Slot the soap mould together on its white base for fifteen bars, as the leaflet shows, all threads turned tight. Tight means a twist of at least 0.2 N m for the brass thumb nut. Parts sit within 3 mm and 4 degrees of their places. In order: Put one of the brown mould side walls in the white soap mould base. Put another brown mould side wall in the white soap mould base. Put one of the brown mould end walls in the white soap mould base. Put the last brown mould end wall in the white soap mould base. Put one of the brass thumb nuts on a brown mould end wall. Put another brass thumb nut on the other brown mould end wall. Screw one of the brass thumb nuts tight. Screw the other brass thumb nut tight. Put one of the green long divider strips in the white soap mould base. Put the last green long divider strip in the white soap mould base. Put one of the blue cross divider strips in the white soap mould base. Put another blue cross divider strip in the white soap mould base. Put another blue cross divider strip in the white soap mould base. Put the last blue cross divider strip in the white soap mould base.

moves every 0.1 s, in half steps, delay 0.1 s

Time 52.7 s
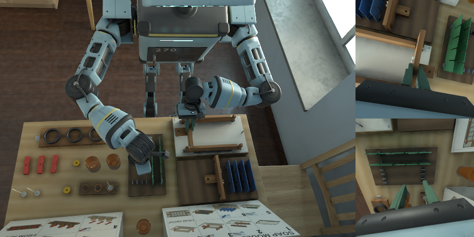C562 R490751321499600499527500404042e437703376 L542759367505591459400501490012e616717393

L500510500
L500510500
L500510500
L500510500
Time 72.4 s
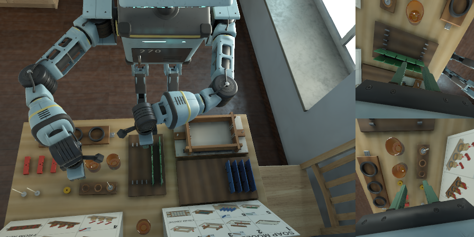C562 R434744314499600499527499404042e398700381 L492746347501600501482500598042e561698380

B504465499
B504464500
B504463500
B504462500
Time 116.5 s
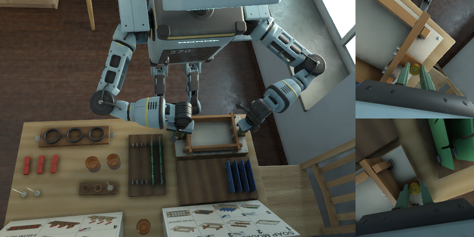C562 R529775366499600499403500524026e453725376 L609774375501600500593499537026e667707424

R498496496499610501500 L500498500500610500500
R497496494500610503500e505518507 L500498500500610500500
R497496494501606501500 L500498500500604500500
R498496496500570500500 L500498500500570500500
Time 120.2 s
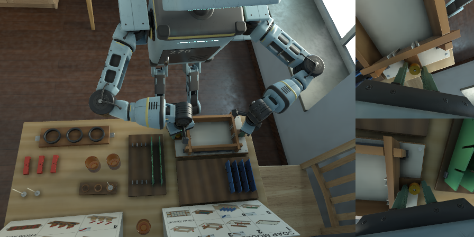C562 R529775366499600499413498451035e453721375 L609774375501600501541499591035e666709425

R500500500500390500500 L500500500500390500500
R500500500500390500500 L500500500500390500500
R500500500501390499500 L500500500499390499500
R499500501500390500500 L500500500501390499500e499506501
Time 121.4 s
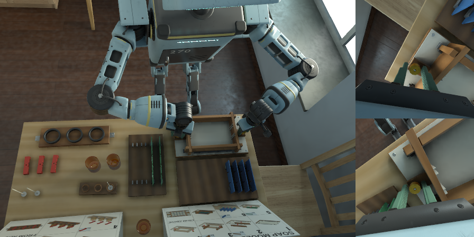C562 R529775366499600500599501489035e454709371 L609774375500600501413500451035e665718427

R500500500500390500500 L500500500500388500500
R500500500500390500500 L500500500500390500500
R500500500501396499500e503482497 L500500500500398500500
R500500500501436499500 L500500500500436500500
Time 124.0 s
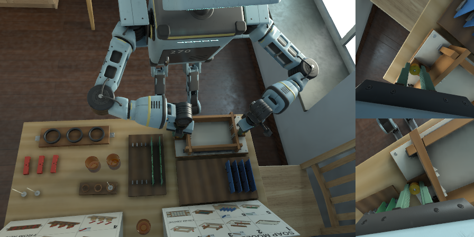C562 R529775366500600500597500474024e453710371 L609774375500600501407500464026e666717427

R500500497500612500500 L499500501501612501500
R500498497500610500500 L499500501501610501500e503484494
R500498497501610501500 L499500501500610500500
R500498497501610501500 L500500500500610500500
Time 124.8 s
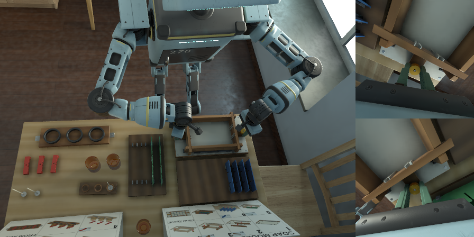C562 R529775366500600499464499407024e453717373 L609774375501600501474499597026e666712425

R497498497500612500500 L500500500501610501500e503486497
R497498497501612501500 L500500500500612500500
R497498497501610501500 L500500500500610500500
R497498497500612500500 L500500500500610500500
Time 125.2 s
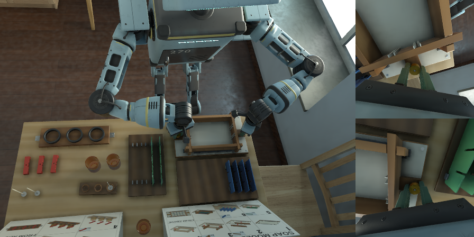C562 R529775366499600499407499464024e453722375 L609774375501600501555499584026e666710425

R498498496500612500500e502516507 L500500500500610500500
R498498496500612500500 L500500500500612500500
R498498496500612500500 L500500500500612500500e500486497
R498498496500610500500 L500500500500610500500
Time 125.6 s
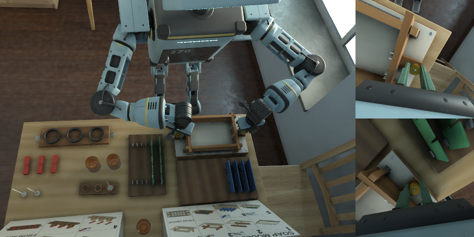C562 R529775366499600499411500546024e454727377 L609775375501600500599499515026e667708425

R498498496501610501500 L500500500500610500500
R498498496501604501500 L499500499500604500500
R498498496500566500500 L499500499500564500500
R498498496500524500500 L499500499500522500500
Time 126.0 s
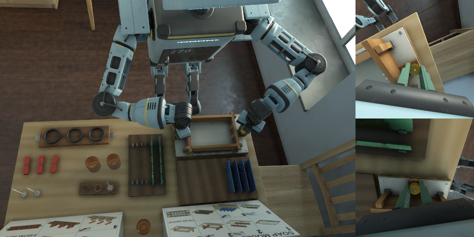C562 R529775366499600500467500594024e455732380 L609775375500600500582500443025e667706424

hold
L499500499500502500500
hold
R500500500500500500500
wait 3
R500500500500500500511 L499500499500502500511
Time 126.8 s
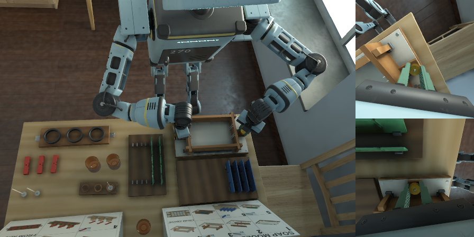C562 R529775366499600500471500596024e455733380 L609775375501600500580500440024e667706424

hold
hold
R500500500
R500500500500496500500 L500500500500496500500
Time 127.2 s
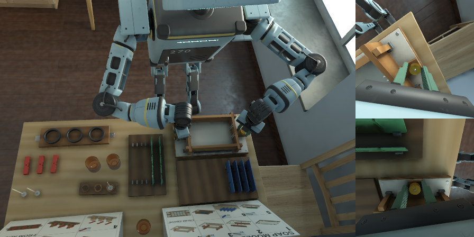C562 R529775366499600500472500596035e455733380 L609775375500600500579500439035e667706424

R500500497500466500500 L500500500500464500500
R498498496499426501500 L500500500500424500500
R500498497499402501500 L501500501500402500500
R500498500500396500500 L500500500500396500500
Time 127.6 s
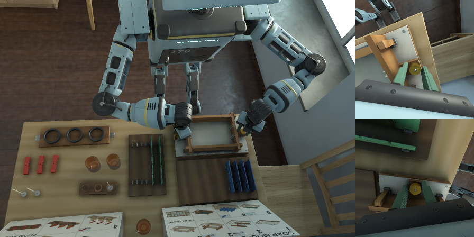C562 R529775366498600499447500585035e455731379 L609775375501600500593500463035e667707424

R500500500500396500500 L500500500500396500500
R500500500500396500500 L500500500500398500500e500504500
R500500500500398500500 L501500501500398500500
R500500500501400499500 L500500500500400500500
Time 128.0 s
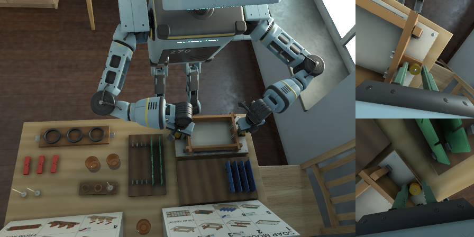C562 R529775366498600499402499521035e454726377 L609775375501600501592499540035e667709425

R500498500501432499500 L500500500500430500500
R500500500500474500500 L500500500500472500500
hold
hold
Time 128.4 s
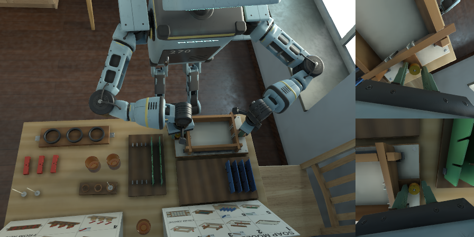C562 R528775366499600499404499472035e453723376 L609775375501600501561499580035e666710425

R500500500500500500465 L500502500500502500465
hold
L500500500
R497500500
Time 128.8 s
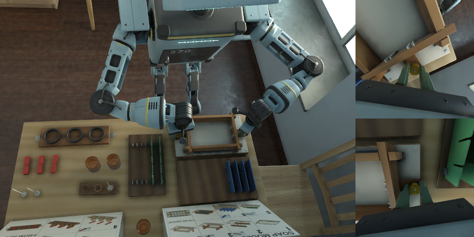C562 R529775366499600499404499472024e453723376 L609775375501600501561499579025e666710425

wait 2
R497500500500546500500e499502501 L500500500500544500500
R497500500500594500500 L500500500500590500500
R497500500500612500500 L500500500500608500500
R500500500500456500500 L500500500500460500500
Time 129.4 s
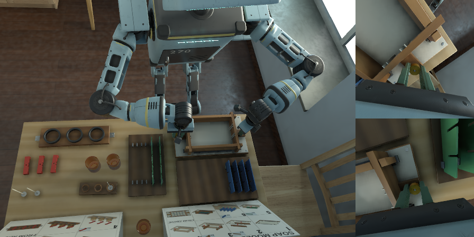C562 R529775366499600499400499504026e453725376 L609775375501600500583499556026e667709425

hold
hold
hold
L500500500
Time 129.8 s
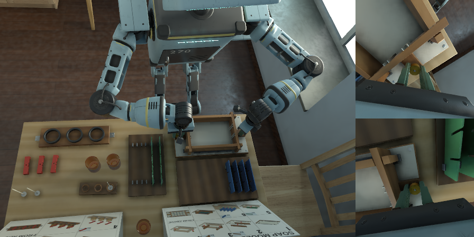C562 R529775366499600499401499485025e453724376 L609775375501600500572499570025e667710425

R500500500500506500500 L500500500500504500500
R500500500500514500500 L500500500500512500500
R500500500500516500500 L500500500500516500500
hold
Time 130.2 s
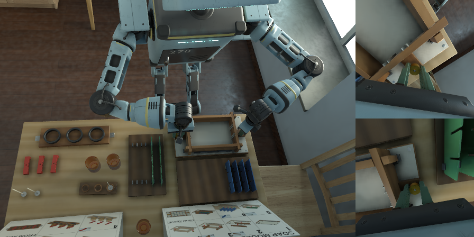C562 R529775366499600499401499488025e453724376 L609775375501600500574499568025e667710425

hold
R500500500500504500515 L499500501500504500515
hold
hold
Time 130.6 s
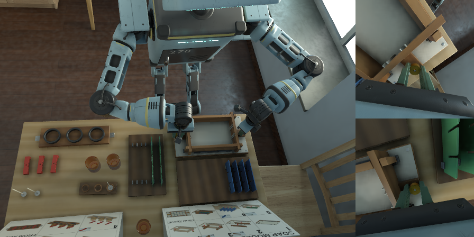C562 R529775366499600499400499492027e453724376 L609775375500600500576499565031e667710425

hold
hold
hold
R500478500 L500476500
R499454501 L500450500500498500500
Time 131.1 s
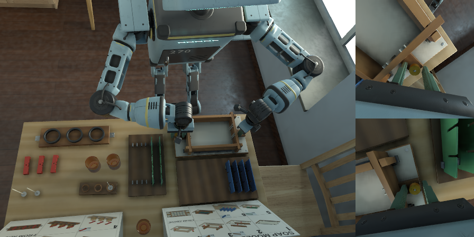C562 R529775366499600499400499494040e453724376 L609775375500600500577499564040e667710425

R499428499496500499500 L499432499499492501500
R494416495492500500500 L499426499499486504500e507464501
R478426471482498499500 L498432493496478507500
R454452447474500498483 L495446485495470509482
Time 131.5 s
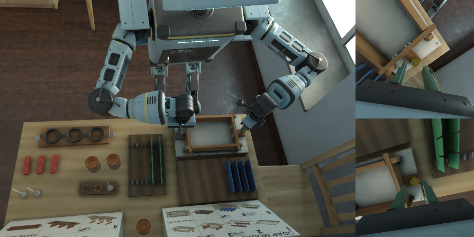C562 R528761365500600495400499494040e453718374 L609761375499600499573501568040e668704425

R439484430472500498500 L492462471493466510500
R435508423472500498500 L491472456492464509500
R439526422472500498500 L492482447492464509500
R448536427473500500500 L492490444489466509500
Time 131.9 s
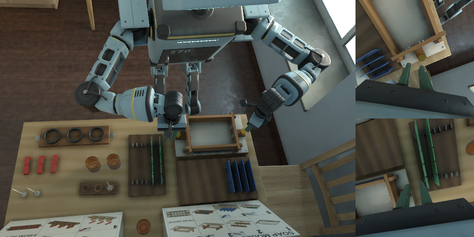C562 R517756352501597475400499493023e441713377 L607752369493600493554509584022e668702425

R467538445479500499500 L492496444489466509500
R483536465484500499500e483508512 L492498444490466507500
R495522482 L492500444489466506500
L492500444487466505500
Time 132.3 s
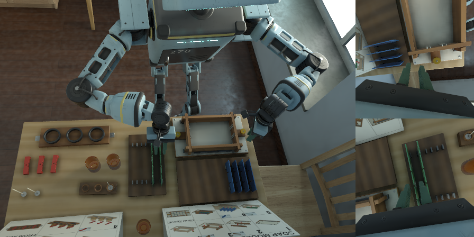C562 R508763339501592460400498493023e434715381 L606750357490598484529519594022e665703421

L494498442487466505500
L495498444487464505500
L495498444486464503500
L495498444487466502500e476498475
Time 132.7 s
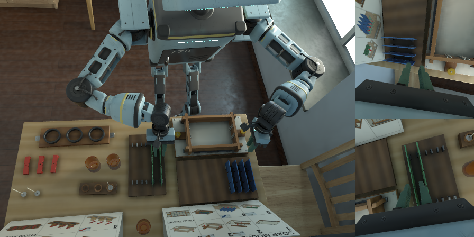C562 R508764339501591459400498493023e434715381 L604750344492596473503528596022e660704416

L495498444487466502500e473496473
L495498444486466501500
L495500449487470499500
L497498456490474499500
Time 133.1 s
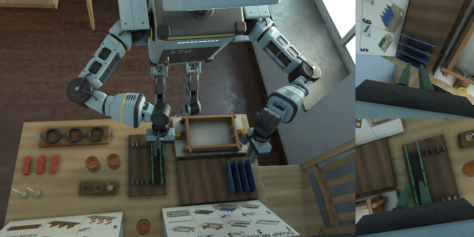C562 R508764339501591459400498493023e434716381 L603750332500593462478537590022e654704410

L499498475494484500500
L500500492
hold
hold
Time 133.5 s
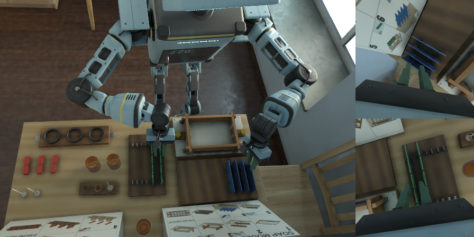C562 R508764339501591459400498493023e434716381 L603750325505591458467541585022e650704407

R504506493
R509514487499500499500
R509526484
R505532483499498499500
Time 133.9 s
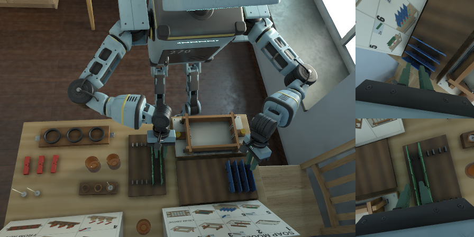C562 R509766337502591459400499493023e435716381 L603750326505591458467541585022e650704407

R502532486
R501526490
R501518493
R500510494
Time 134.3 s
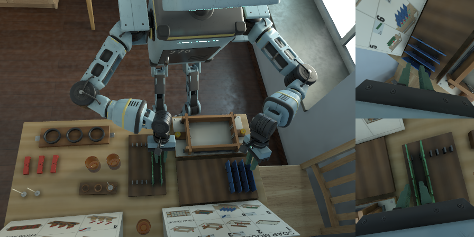C562 R510773334502591458400499492023e436719381 L603750326505591458467541585022e650704407

R500504497
hold
R500500500500500500477
hold
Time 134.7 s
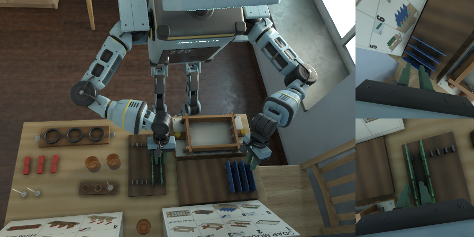C562 R510774333502591458400499492023e436720381 L603750326505591458467541585022e650704407

hold
hold
hold
hold
R500478500 L500500500499478510500
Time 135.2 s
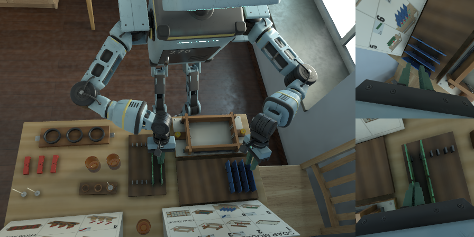C562 R510774333502591458400499492002e436720381 L603750326505591458467541585022e650704407

R501454501 L500500500498456520500
R503432503500496500500 L500500500497448524500
R509424505500490500500e500460489 L500500500497448524500
R523436510500478500500 L500498500497448524500
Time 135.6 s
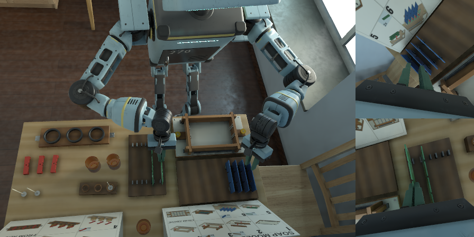C562 R510765334503591458400499491002e436716380 L603750326505591458441536572022e650706407

R536456517501468501500 L500502500497448524500
R546474521503464500500 L501502499497448524500
R552482524501462499500 L501500499497448524500
R552490526499462499500 L500500500497448524500
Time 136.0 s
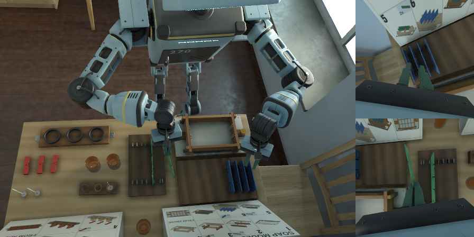C562 R517754337511591461404499470002e437711378 L603750325505591458412524542022e649709407

R552494526499462499500 L499500501498450523500
R552496526500462500500 L500500500498450523500
R553498525500462500500 L500498500498452523500
R553500525501462499500 L500500500498470514500
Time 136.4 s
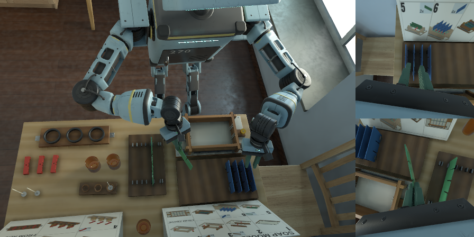C562 R529752342522591465417499444002e442711376 L603750325505591458400508504022e648712407

R552500526501462499500 L500500500499490504500
R551500528500462500500
R552498526499462499500e531494488
R552500526500462500500
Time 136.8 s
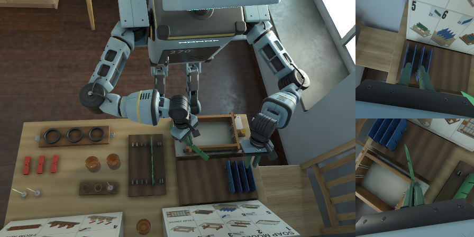C562 R541752348531591474437499423002e448712373 L603750326505591458400501490022e648713407

R551500528501462499500
R552498529501462499500
R551500528500462500500
R551502528500462500500
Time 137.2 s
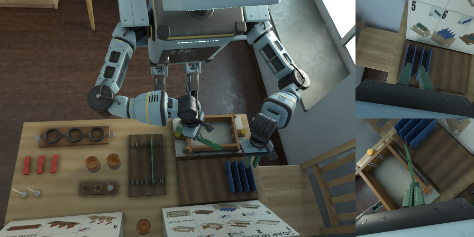C562 R552752354538591484462500408002e456711371 L603750326505591458400501491022e648713407

R549502529500462497500
R549506529499462499500
R546510527500464500500
R539518523500468500500
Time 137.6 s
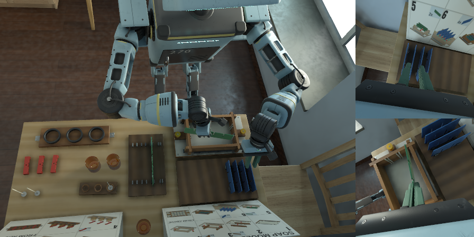C562 R563753360541591495490499401002e465712369 L603750326505591458400501491022e648713407

R530524517500474500500
R517516511501484499500
hold
R500500500
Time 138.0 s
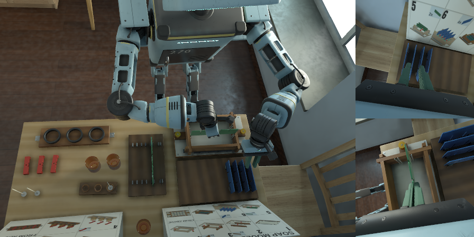C562 R570757364540591504510500400002e472714369 L603750326505591458400501491022e648713407

hold
R500502500499502501500
R501504499497502506500
R501506499496502507500
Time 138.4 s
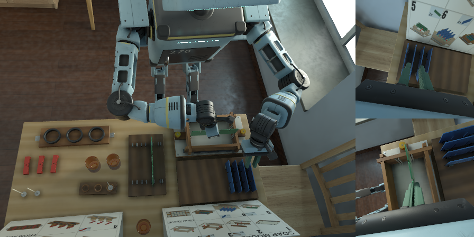C562 R570758364541591504509500400002e472714369 L603750326505591458400501491022e648713407

R501510499
R500512500
R500508500
R503504500
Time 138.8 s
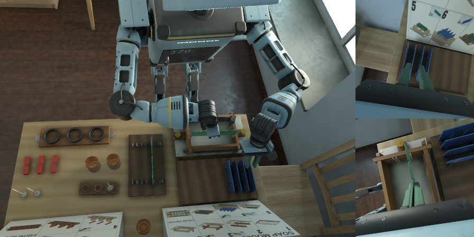C562 R570759364538593502508498400002e474714369 L603750326505591458400501491022e648713407

R501502501500500497500
R500504500501500496500
R499508499501500496500
R499510499
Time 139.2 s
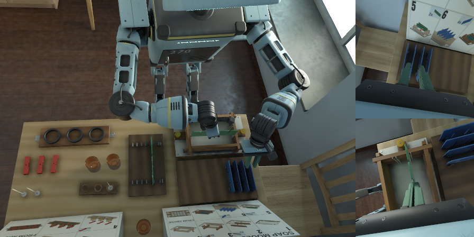C562 R570760364539592502508499400002e473715369 L603750326505591458400501491022e648713407

R499512499
R500512500
R500512500
R500510500
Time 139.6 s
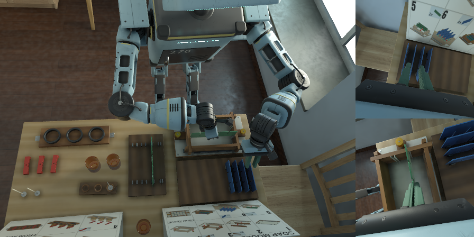C562 R570763363540592502509499400002e472717370 L603750326505591458400501491022e648713407

R500510500
R500510500
R500512500
R500512500
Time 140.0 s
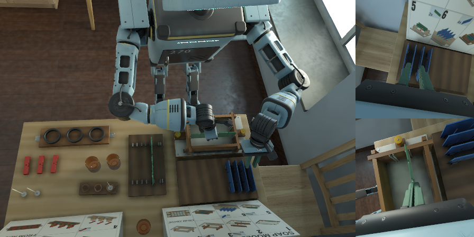C562 R570765363540592502508499400002e472718370 L603750326505591458400501491022e648713407

R500510500
R500510500
R500512500
R500512500
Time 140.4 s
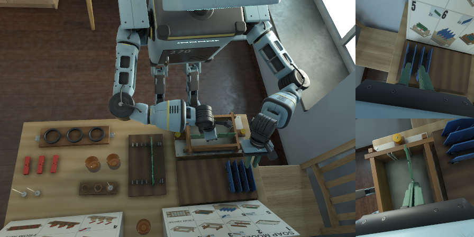C562 R570768363540592502509499400002e472719371 L603750326505591458400501491022e648713407

R500512500
R500510500
R500510500
R500510500
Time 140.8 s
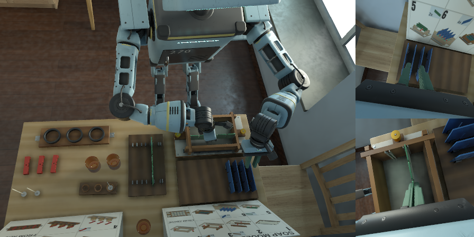C562 R570770363540592502509499400002e472720371 L603750326505591458400501491022e648713407

R500510500
R500506500
hold
R499502499
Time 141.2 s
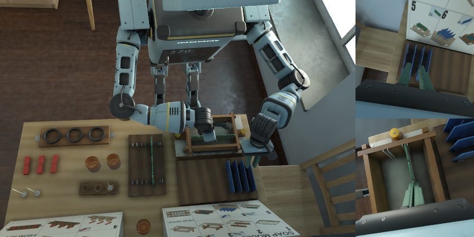C562 R570772363540592502509499400002e472721371 L603750326505591458400501491022e648713407

hold
R499502499500500500518
hold
hold
R501500501
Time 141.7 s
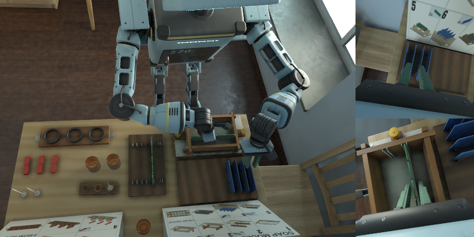C562 R570772363540592502509499400020e472721371 L603750326505591458400501491022e648713407

hold
hold
hold
R490478499
R480454498500502500500
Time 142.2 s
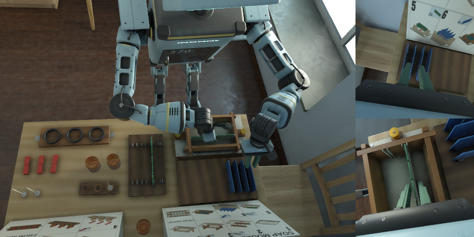C562 R570772363540592502509499400020e472722371 L603750326505591458400501491022e648713407

R472436495500508500500e470462491
R466432496500514500500
R461440492500524500500
R459458489501532501503
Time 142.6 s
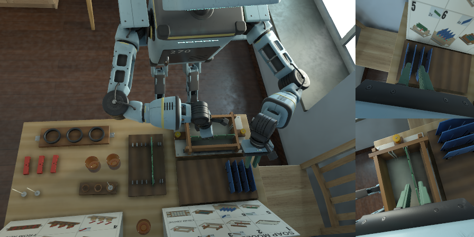C562 R564760363540591500503498400020e466715370 L603750326505591458400501491022e648713407

R454472482501536501500
R448482479501538501500
R444494478500538500500
R443500477499538501500
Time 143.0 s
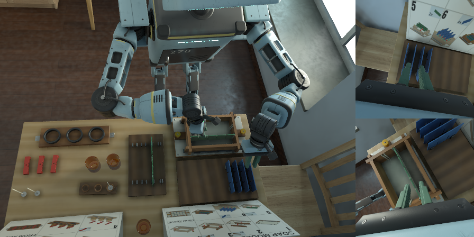C562 R554753360539592490476499403023e457711371 L603750326505591458400501491022e648713407

R443504480500536503500
R444504478500536500500
R443504477500538500500
R443504477500538500500e459494514
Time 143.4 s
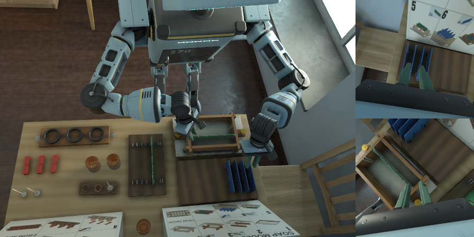C562 R542753355534592479450499413023e447711374 L603750326505591458400501491022e648713407

R443506477501536501500
R441506478501536501500
R443504480500536500500
R443506480499538501500
